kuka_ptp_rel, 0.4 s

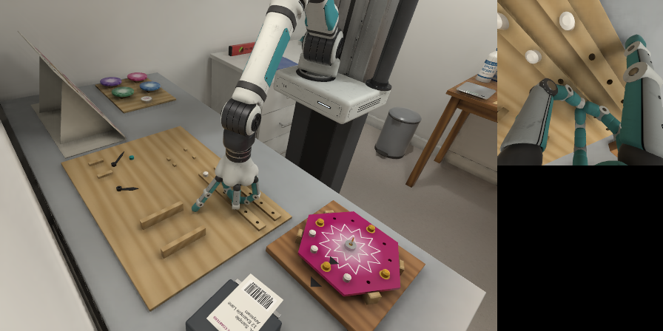R joints -21 42 96 0 43 -67, 590 204 820, -1 0 -100, 4 100 0, 10, tips 0 -12 132, 99 -32 141, 8 11 132, -7 10 132, -100 -33 140. Torso joints 642. Base. Camera 975 635 1378, -56 -57 -60, -75 65 8

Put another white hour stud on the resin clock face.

PTP_REL {A1 -1.62, A2 -3.49, A3 1.45, A4 0.24, A5 1.62, A6 2.21}
GRIP(0.0)
SET_index({index_x -6.7, index_y 2.2, index_z 3.5})
